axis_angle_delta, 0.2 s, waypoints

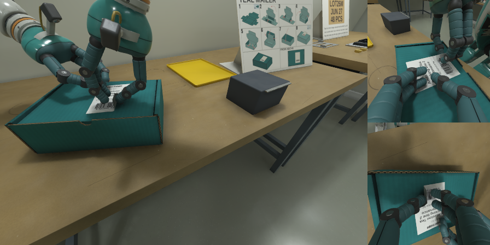R 436 139 102, -8 40 -91, -18 90 41, 9, tips 0 -14 145, 12 12 147, -12 13 147. L 491 194 103, -27 -79 -55, -96 27 8, 6, tips 0 12 145, 12 -11 147, -12 -11 146. Base. Head 0 40. Camera 191 0 236, 77 0 -64, 0 -100 0

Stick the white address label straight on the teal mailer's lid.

right position: 0.2 -0.3 -0.2; rotation: 0.31 0.91 -0.28 0.2; gripper: 0.0; thumb: 0.0 0.5 0.0; index: 0.0 -0.6 0.0; middle: 0.0 -0.5 0.0
left position: -0.1 0.1 -1.4; rotation: 0.85 0.52 0.02 1.3; gripper: 1.5; thumb: 0.0 0.1 0.0; index: 0.0 0.1 0.0; middle: 0.0 -1.7 0.6
base: 0.0 0.0 0.0
head: -0.1 0.0
